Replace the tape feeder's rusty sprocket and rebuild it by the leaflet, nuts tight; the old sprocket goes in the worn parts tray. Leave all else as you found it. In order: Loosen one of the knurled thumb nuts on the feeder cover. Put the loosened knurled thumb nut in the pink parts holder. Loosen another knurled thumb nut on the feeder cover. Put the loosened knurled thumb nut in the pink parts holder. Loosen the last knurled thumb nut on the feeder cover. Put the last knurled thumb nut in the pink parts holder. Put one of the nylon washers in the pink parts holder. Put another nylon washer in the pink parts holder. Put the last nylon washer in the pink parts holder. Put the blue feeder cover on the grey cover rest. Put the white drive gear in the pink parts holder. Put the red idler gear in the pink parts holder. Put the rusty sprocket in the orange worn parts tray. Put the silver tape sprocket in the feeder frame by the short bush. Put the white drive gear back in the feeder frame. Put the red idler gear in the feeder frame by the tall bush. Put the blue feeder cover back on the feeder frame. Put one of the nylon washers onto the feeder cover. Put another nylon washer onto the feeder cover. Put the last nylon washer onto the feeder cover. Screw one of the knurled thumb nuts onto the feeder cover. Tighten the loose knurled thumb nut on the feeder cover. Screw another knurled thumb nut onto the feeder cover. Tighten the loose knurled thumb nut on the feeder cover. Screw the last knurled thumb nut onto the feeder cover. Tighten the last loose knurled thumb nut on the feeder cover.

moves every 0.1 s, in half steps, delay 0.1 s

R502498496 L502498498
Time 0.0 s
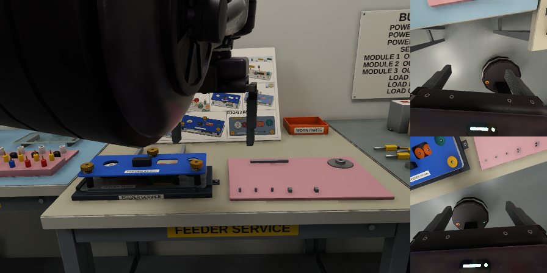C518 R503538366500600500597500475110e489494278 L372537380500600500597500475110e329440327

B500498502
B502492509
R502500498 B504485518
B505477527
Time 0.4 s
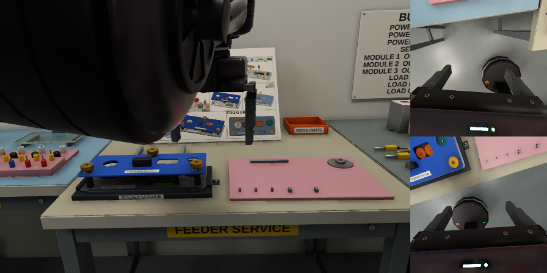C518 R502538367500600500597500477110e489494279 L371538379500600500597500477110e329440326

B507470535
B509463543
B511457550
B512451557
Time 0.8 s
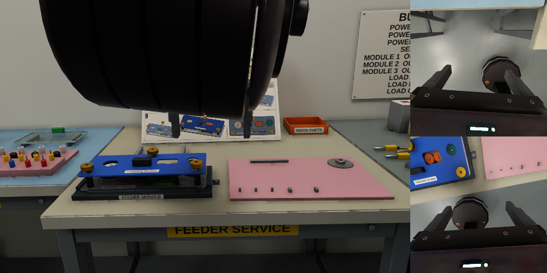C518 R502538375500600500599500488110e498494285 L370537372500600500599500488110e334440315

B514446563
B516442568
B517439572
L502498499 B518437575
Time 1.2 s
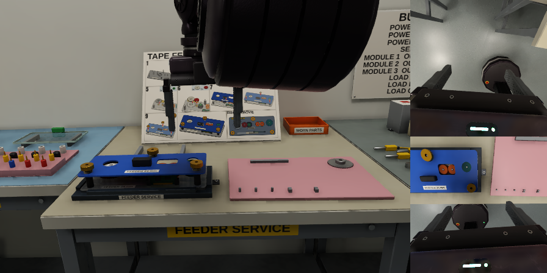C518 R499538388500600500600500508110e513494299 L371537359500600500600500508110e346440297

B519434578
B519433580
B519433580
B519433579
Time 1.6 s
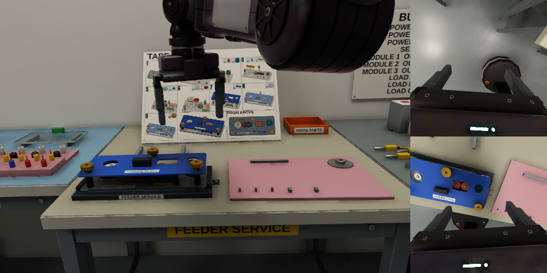C518 R492538403500600500595500532110e526494320 L374537344500600500595500532110e364440278

B518434577
B517436576
B517440572
B516443567
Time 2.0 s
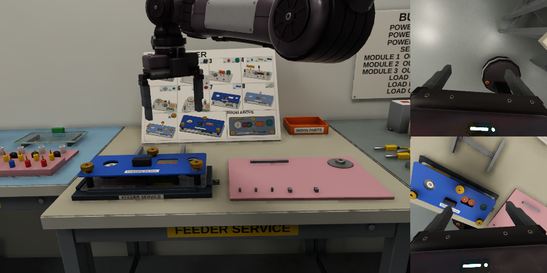C518 R482538416500600500585500553110e535494343 L381537330500600500584500553110e387440264

B514448562
B512453556
R502498496 B510458549
B509464542
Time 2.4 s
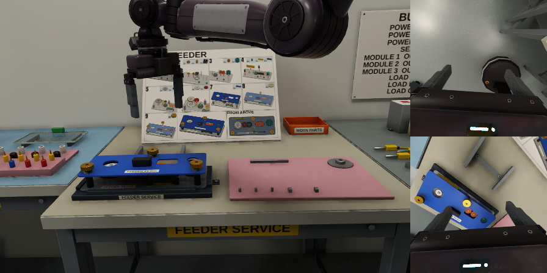C518 R472538424500600500573500568110e537494363 L389537322500600500573500568110e408440257

B507472534
B505479525
B503486516
B501493508
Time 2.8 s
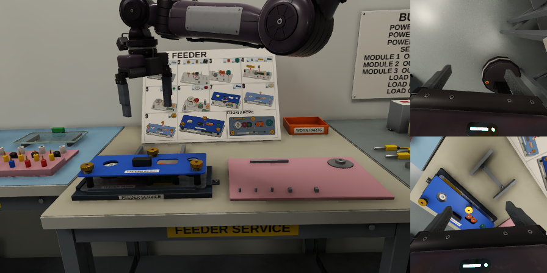C518 R466538427500600500567500575110e537494374 L393537318500600500566500575110e420440254

hold
hold
hold
hold
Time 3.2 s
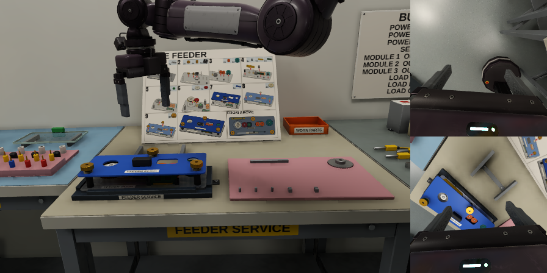C518 R465538427500600500566500575110e537494375 L393537316500600500566500575110e421440254

hold
hold
hold
hold
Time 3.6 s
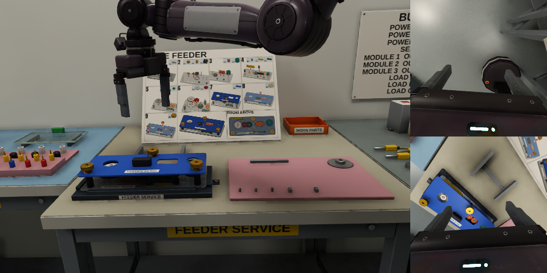C518 R465538427500600500566500575110e537494375 L393537317500600500566500575110e421440254

hold
E496500
E478503
E449507
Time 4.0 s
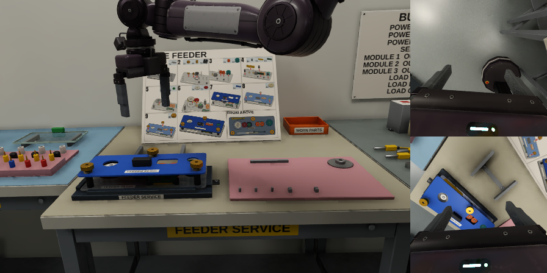C518 R465538427500600500566500575110e537494375 L393537317500600500566500575110e421440254

E415511
E387514
E370516
E368516
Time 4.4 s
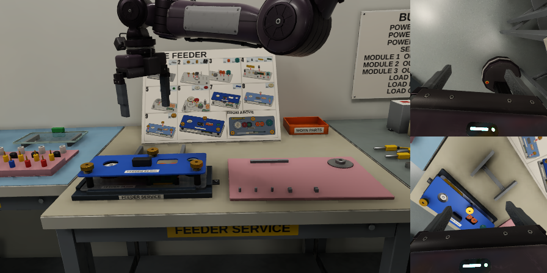C518 R465538427500600500566500575110e537494375 L393537317500600500566500575110e421440254

E380515
E406512
E442507
hold
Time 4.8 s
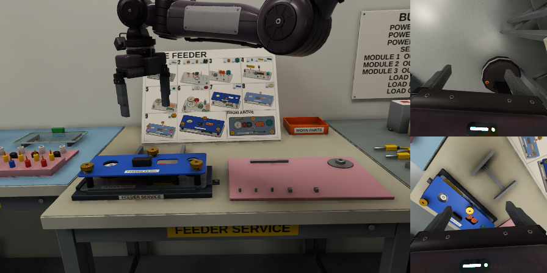C518 R465538427500600500566500575110e537494375 L393537317500600500566500575110e421440254

hold
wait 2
R504498500
hold
R500500498500500500460
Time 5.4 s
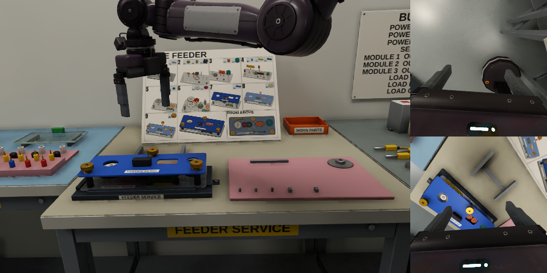C518 R465538427500600500566500575110e537494375 L393537317500600500566500575110e421440254

R484502480502496504460
R464504456503490510460
R443506430506482517500
R427508414508478521460
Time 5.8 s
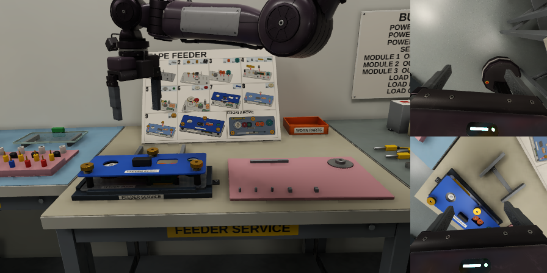C518 R459539420495600502562502579096e537494373 L393537317500600500566500575110e421440254

R419510407508478521460
R423514409510478521462
R441520431508482517500
R466526460505488513500
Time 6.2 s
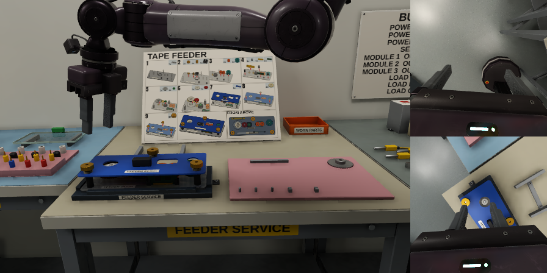C518 R442542400480598507547504588038e538496371 L393538316500600500566500575110e421440254

R486518482503492508500
R498506496
hold
hold
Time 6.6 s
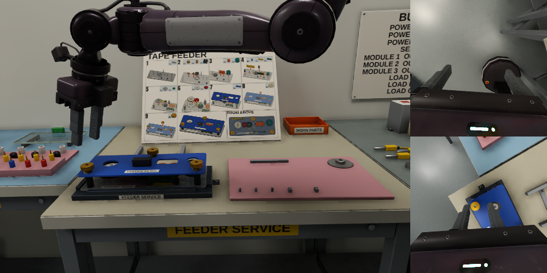C518 R438546397475597508543504590036e539496373 L393537317500600500566500575110e421440254

hold
hold
R504498500
R506496501
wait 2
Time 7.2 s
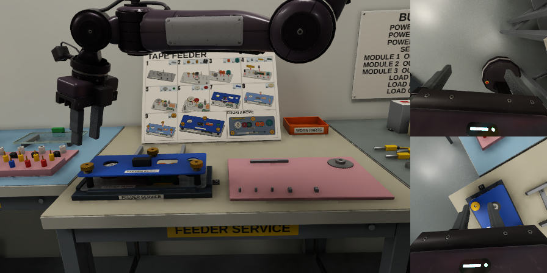C518 R439545397475597508543504590036e539496373 L393537317500600500566500575110e421440254

hold
Re493494511
Re489490525
Re486486533
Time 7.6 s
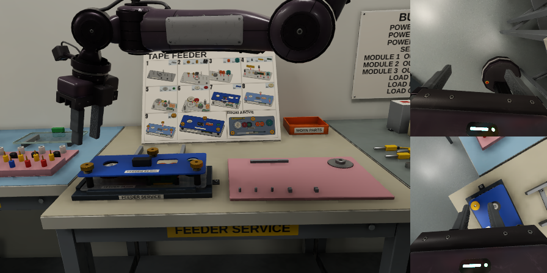C518 R439545397475597508543504590036e539495373 L393537317500600500566500575110e421440254

Re486482537
Re484478540
Re483476544
Re481472546
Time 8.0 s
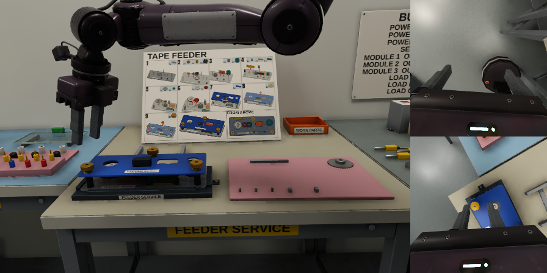C518 R439545397475597508543504590036e538492381 L393537317500600500566500575110e421440254

Re481468550
Re483464550
Re483460548
Re481456548
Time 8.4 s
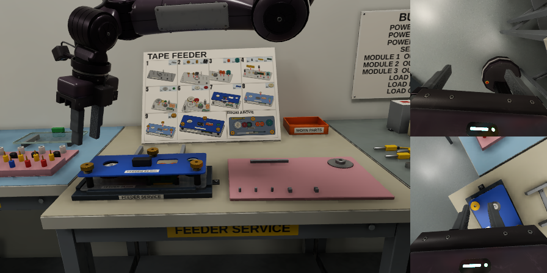C518 R439545397475597508543504590036e535486391 L393537317500600500566500575110e421440254

Re481454546
Re481452544
Re480450540
Re478448534
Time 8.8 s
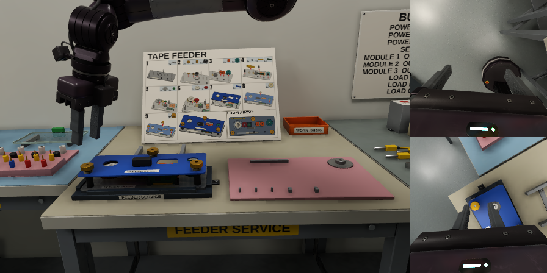C518 R439545397475597508543504590036e532477402 L393538317500600500566500575110e421440254

Re477446530
Re475444526
Re476444522
Re474444517
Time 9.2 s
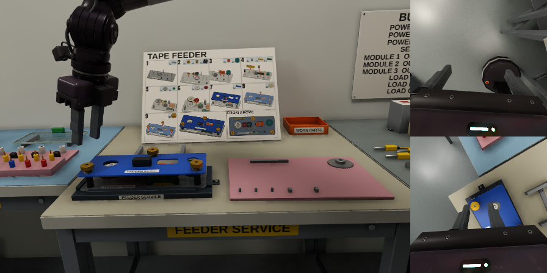C518 R439545397475597508543504590036e528466409 L393537317500600500566500575110e421440254

Re472442513
Re471442507
Re470442501
Re470446497
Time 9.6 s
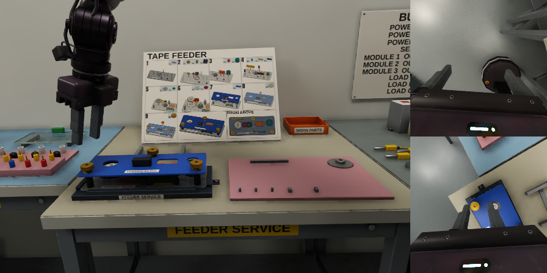C518 R439545397475597508543504590036e523453413 L393537317500600500566500575110e421440254

hold
hold
hold
hold
E505497
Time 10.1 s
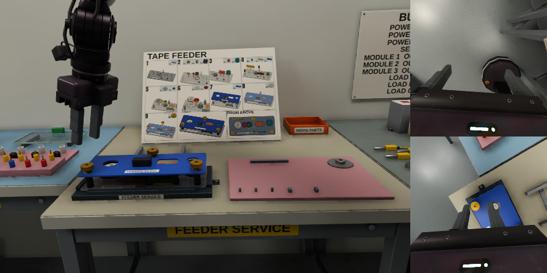C518 R439545397475597508543504590036e520446413 L393537317500600500566500575110e421440254

E526482
E556462
E582444
E589439
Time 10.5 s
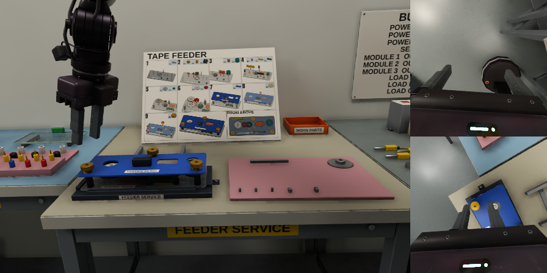C518 R439545397475597508543504590036e520446413 L393537317500600500566500575110e421440254

E574449
hold
hold
hold
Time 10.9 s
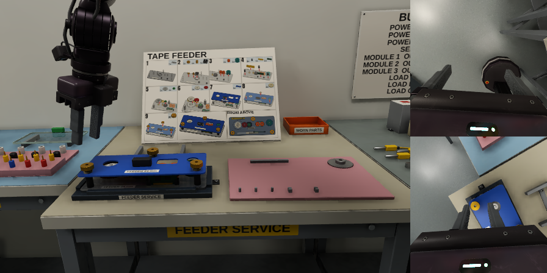C518 R439545397475597508543504590036e520446413 L393537317500600500566500575110e421440254

hold
hold
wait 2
R500508488489532491500e470510469
R498518480479564480500
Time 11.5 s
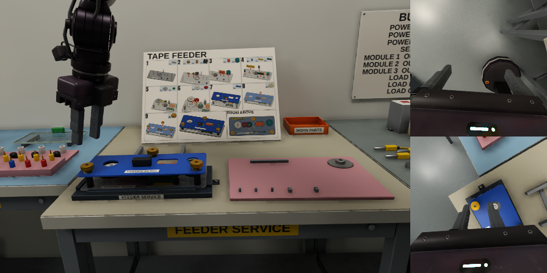C518 R439545397475597508543504590036e520446413 L393537317500600500566500575110e421440254

R500526481480574476500
R506534490485572474500
R509540494491554480500
R508544498495530490500
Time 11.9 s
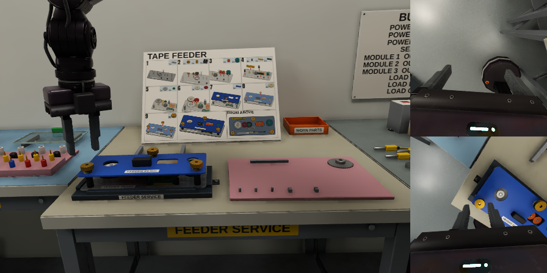C518 R438551394495600502583503556036e510452399 L393538317500600500566500575110e421440254

R509538501498512496500
R508524503
R506510501
R507502500
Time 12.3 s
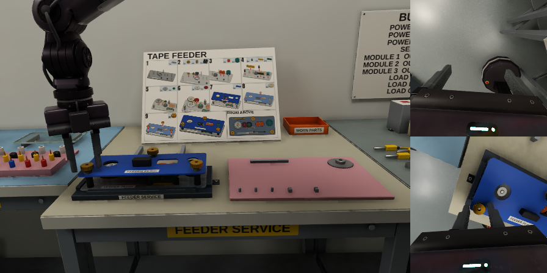C518 R438560393500600499590500544036e505457387 L393537317500600500566500575110e421440254

hold
hold
hold
hold
R507496500500500500464
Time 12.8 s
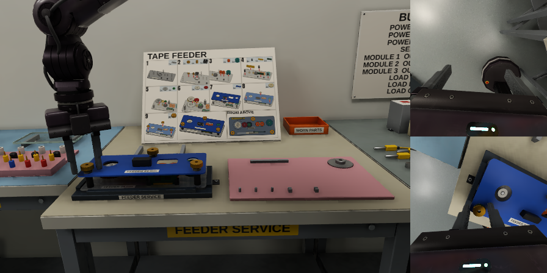C518 R438560393500600500590500544036e505457386 L393537317500600500566500575110e421440254

hold
hold
hold
hold
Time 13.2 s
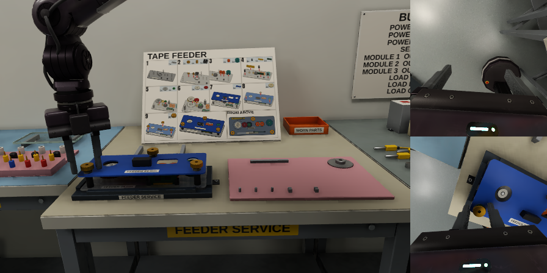C518 R438560394500600500590500544036e504457385 L393537317500600500566500575110e421440254

hold
R507496497502484501500
R507496497501440503500
R508496498499404502500
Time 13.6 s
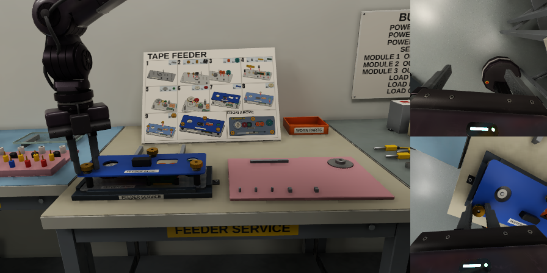C518 R438560394500600500588500548025e504457386 L393537317500600500566500575110e421440254

R508496498500392500500
R508496498500390500500e490482494
R508496498500390500500
R509496501500390500500
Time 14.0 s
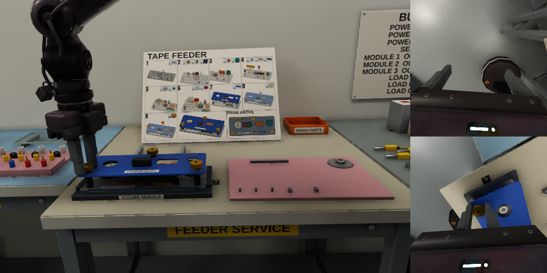C518 R438560393500600500539500592025e504454388 L393537317500600500566500575110e421440254

R509496501500390500500
R509496501500390500500e494494494
R509496501500392500500e497502493
R508496503500392500500e499504490
